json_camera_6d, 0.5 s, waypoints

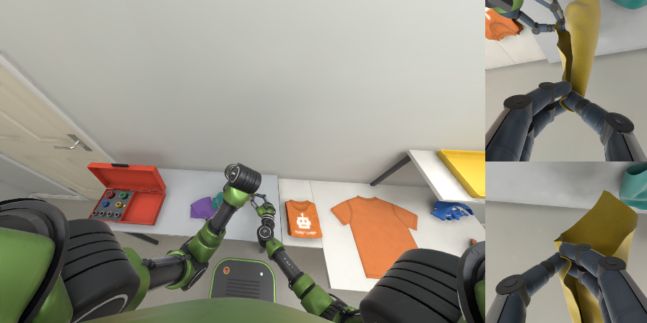R 66 187 890, -44 -50 75, -88 39 -26, 0, tips 0 -7 145, 12 1 147, -12 2 147. L 14 65 722, 30 15 94, -89 -31 34, 0, tips 0 5 145, 12 -3 147, -12 -2 147. Base. Camera 951, 0 -59 -81
{"right": {"position": [0.066, 0.187, 0.890], "rotation": [0.162, 0.773, 0.614, -0.885, 0.389, -0.256], "gripper": 0.000, "thumb": [0.000, -0.007, 0.145], "index": [0.012, 0.001, 0.147], "middle": [-0.012, 0.002, 0.147]}, "left": {"position": [0.014, 0.065, 0.722], "rotation": [-0.345, 0.938, -0.039, -0.888, -0.313, 0.337], "gripper": 0.000, "thumb": [0.000, 0.005, 0.145], "index": [0.012, -0.003, 0.147], "middle": [-0.012, -0.002, 0.147]}, "base": [0.000, 0.000, 0.000]}

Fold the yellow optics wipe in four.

{"right": {"position": [0.090, 0.185, 0.865], "rotation": [0.334, 0.799, 0.499, -0.816, 0.510, -0.271], "gripper": 0.000, "thumb": [0.000, 0.014, 0.134], "index": [0.012, -0.016, 0.137], "middle": [-0.012, -0.016, 0.138]}, "left": {"position": [0.002, 0.072, 0.724], "rotation": [-0.504, 0.862, -0.049, -0.812, -0.454, 0.366], "gripper": 0.000, "thumb": [0.000, -0.017, 0.133], "index": [0.012, 0.013, 0.138], "middle": [-0.012, 0.017, 0.137]}, "base": [0.000, 0.000, 0.000]}
